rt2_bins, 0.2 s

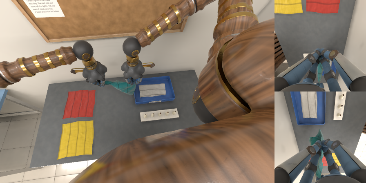R 461 -195 1188, 0 0 -100, -39 92 0, 1, tips 0 -7 182, 13 4 180, 4 14 183, -9 2 183. L 538 -1 1190, 0 0 -100, 92 39 0, 2, tips 0 10 182, 9 0 183, 2 -11 184, -10 2 183. Base. Head -28 64. Camera 93 -30 1860, 38 -20 -90, -46 -89 0

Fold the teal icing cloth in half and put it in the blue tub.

0 129 132 131 128 128 128 255 128 128 128 128 128 128 128 128 128 128 128 128 129 131 127 126 129 128 255 128 136 132 137 128 135 129 119 135 119 129 135 128 128 128 128 128
